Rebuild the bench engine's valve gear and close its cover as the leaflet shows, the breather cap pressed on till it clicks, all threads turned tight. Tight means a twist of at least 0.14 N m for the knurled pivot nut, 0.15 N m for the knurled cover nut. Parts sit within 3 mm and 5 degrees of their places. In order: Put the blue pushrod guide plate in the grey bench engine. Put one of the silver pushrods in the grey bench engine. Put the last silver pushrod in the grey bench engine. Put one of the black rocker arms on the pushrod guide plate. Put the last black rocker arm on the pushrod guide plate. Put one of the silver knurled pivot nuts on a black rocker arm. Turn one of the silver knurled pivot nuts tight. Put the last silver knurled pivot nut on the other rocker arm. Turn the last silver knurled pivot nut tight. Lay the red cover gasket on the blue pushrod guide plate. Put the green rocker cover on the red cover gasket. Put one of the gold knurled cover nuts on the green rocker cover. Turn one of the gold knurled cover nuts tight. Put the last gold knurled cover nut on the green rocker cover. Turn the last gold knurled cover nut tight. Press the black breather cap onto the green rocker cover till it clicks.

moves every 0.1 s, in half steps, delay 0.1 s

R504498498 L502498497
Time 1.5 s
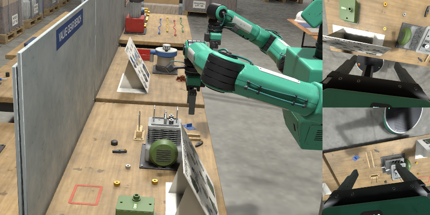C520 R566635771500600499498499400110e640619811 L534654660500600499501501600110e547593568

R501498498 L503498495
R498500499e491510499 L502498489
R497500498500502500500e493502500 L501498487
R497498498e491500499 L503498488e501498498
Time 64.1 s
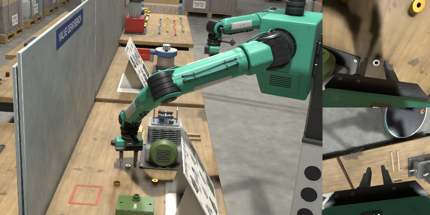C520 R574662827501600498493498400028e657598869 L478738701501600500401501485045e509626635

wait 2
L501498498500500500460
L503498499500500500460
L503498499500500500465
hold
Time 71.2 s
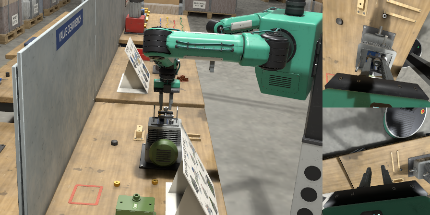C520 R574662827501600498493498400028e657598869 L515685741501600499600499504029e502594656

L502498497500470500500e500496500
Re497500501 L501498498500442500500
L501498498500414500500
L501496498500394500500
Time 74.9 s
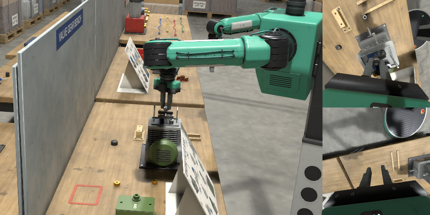C520 R574662827501600498493498400028e657598869 L515685740501600499579499438020e503603653

L498500499502614501500
L498500499502616501500e499486506
L499500497503618502500
L499500497503618502500
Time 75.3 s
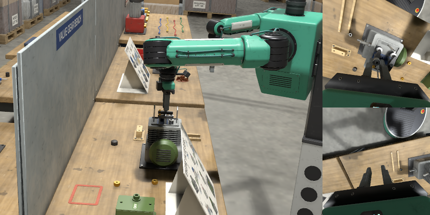C520 R574662827501600498493498400028e657598869 L515685740501600499507499400020e503601654

L499500497502616501500
L499500497502614501500e500492504
L499500497503616499500
L499500497503614499500
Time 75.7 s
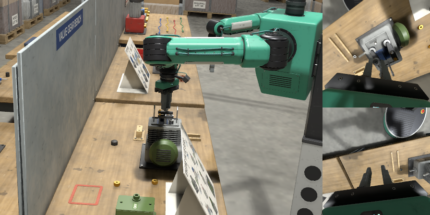C520 R574662827501600498493498400028e657598869 L515685741500600499427500432020e503599654

L499500497503614499500e500490504
L498500496503614499500
L498500496503616499500
L498500496500616500500
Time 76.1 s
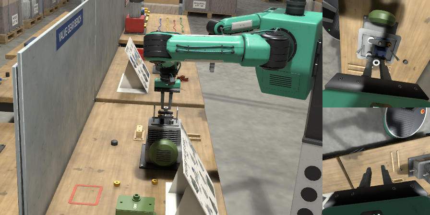C520 R574662827501600498493498400028e657598869 L515685741500600499401500512020e502597655

L498500496500614500500e499490509
Re497498501 L498500496502614501500
L498500496502616501500
L498500496502616501500
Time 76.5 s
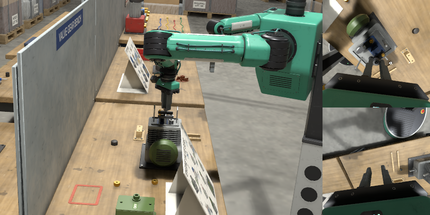C520 R574662827501600498493498400028e657598869 L515685741501600500446501584020e502595655

L497500498501616503500
L497500498502614501500
L497500498502614501500e500496504
L497500498503616502500
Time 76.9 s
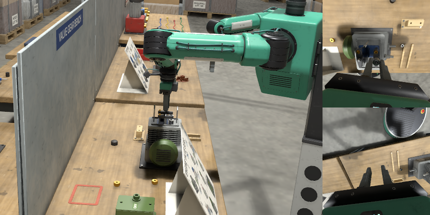C520 R574662827501600498493498400028e657598869 L515685740501600499530501595020e502595656

L497500498503614502500
L497500498503610499500e501494503
L497500498503596499500
L498500499503574499510
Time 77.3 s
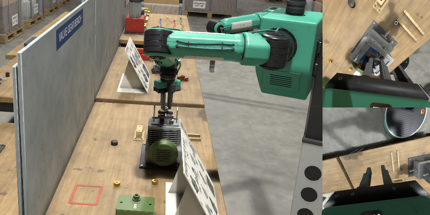C520 R574662827501600498493498400028e657598869 L515685740501600499592500538020e502593657

L498500499502540501509
L498498499502514501500
hold
L502498497501494498500
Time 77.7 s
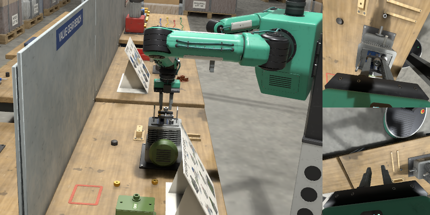C520 R574662827501600498493498400028e657598869 L515685741500600499600500504029e502593657

L502498497500470500500
L501496498500442500500
L501496498500414500500e500502500
Re497498501 L500500496500394500500
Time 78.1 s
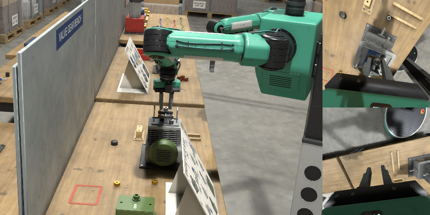C520 R574662827501600498493498400028e657598869 L515685741501600499596500527029e502593656

L502500497500388500500
L501498498498386499500
L502500497498384499500
L501498498500386500500
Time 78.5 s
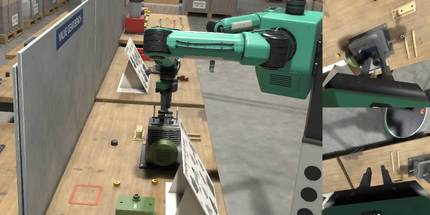C520 R574662827501600498493498400028e657597869 L515685740501600499544501590029e502594656

L501498498500388500500e499504497
L502498497500386500500
L502498497500386500500
L501498498500384500500
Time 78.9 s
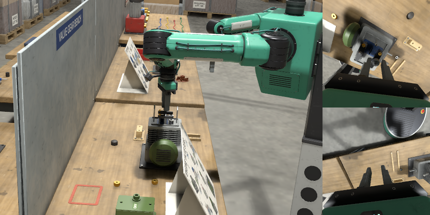C520 R574662827501600498493498400028e657598869 L515685741501600499460501592029e502595655

L501500498500386500500e500508500
L501498498500386500500
L502498497498386499500
L502498497498386499500e500506500
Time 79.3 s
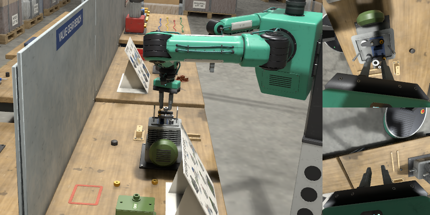C520 R574662827501600498493498400028e657598869 L515685741501600500404501527029e502597655

L500498496500386500500
L501498498500386500500
L501500498498386499500e500508500
L501500498498386499500
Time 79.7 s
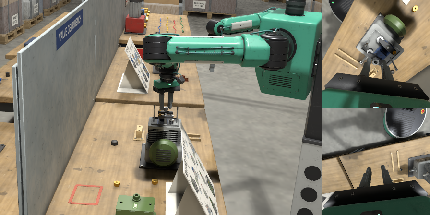C520 R574662827501600498493498400028e657598869 L515685740501600500418501443029e503599654

L502498497499386502500
L502498497499386502500
L499498497500384500500e501508503
L499498497498384499500
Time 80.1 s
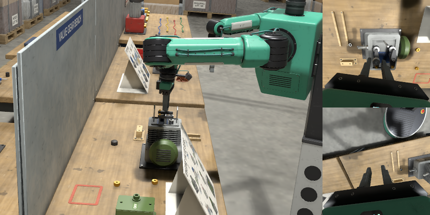C520 R574662827501600498493498400028e657598869 L515685741500600499491499400029e503601653

L502498497498386499500
L502500497500390500500
L502500497500406500500e501510498
L501498498500428500471
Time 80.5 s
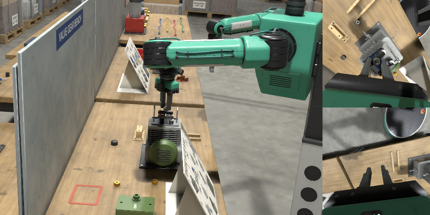C520 R574662827501600498493498400028e657598869 L515685740501600499570499429029e503603653

L501498498500460500500
L498498499500486500500
hold
hold
